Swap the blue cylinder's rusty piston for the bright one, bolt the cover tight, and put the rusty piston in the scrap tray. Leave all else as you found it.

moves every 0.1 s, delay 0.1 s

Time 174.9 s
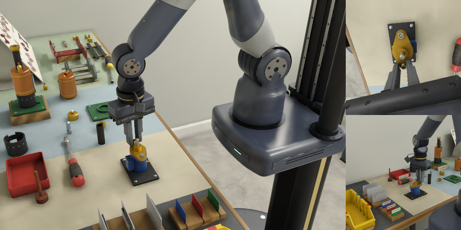C531 R476644455500600500426500433016e523517473

R501499501499488500500
hold
R500500500500500500484
hold
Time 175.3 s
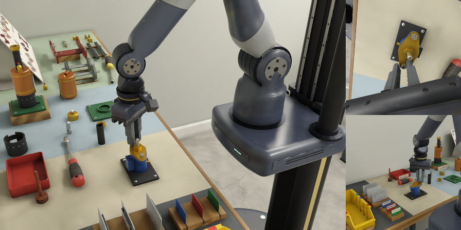C531 R476644455500600500449500414016e523517473

hold
hold
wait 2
R500500500500523500500
R500500500501545500500
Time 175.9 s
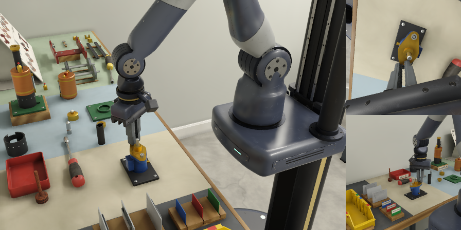C531 R476644455500600500448500414009e523517473

R501500500501554500500
R501500501500554501500
R501500501500553500500
R501500501500554500500
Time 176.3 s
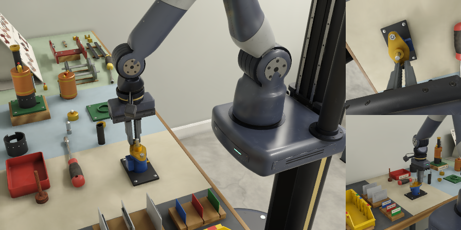C531 R476644455500600500405500470009e523517473

R501500501500554500500
R501500501500553500500
R501500501501554499500
R501500501501554499500
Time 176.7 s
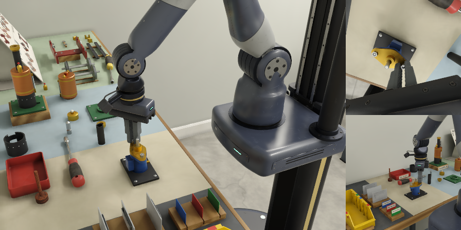C531 R476644455500600500413500549009e523517473

R502500500500554500500
R502500500500554500500
R502500500500554500500
R502500500500554500500
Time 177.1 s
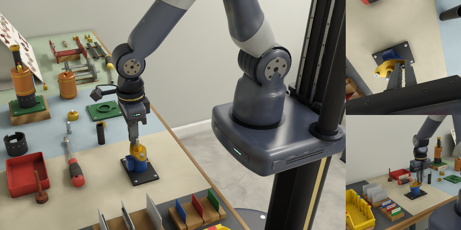C531 R475644455500600500474500597009e523517473

R502500500500554500500
R502500500500553500500
R502500500500553500500
R502500500500554500500
